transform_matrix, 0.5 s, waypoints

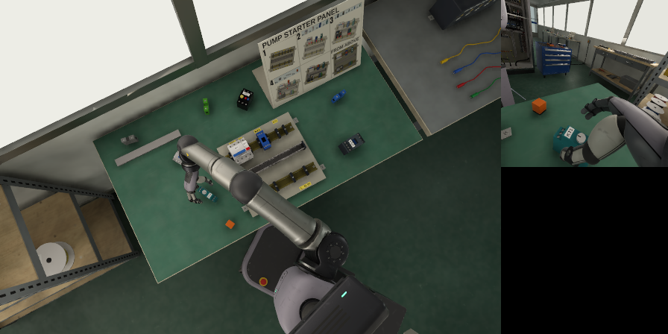R 486 -145 97, -57 7 -82, 12 99 0, 60, tips 13 3 104, 20 75 105, 5 75 105, -8 34 56. Base. Camera 297 -139 1204, 7 -15 -99, -89 -45 0
matrix: -0.813 0.118 -0.570 0.486 0.097 0.993 0.067 -0.145 0.574 -0.001 -0.819 0.097; gripper: 0.060; thumb: 0.013 0.003 0.104; index: 0.020 0.075 0.105; middle: 0.005 0.075 0.105; ring: -0.008 0.034 0.056
base: 0.000 0.000 0.000

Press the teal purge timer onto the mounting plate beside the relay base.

matrix: -0.814 0.113 -0.569 0.486 0.093 0.994 0.065 -0.144 0.573 0.000 -0.819 0.077; gripper: 0.048; thumb: 0.013 0.010 0.104; index: 0.020 0.069 0.105; middle: 0.005 0.070 0.105
